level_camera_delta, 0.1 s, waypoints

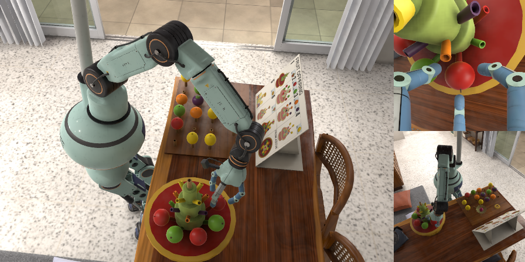R 79 1030 576, -32 91 -27, 50 40 77, 64, tips 0 -40 147, 34 20 146, -35 20 147. Base. Camera 1997, 0 77 64, 100 -1 0

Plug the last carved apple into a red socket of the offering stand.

R510470550493519496501t500500500i500501500m499500500 B500500500
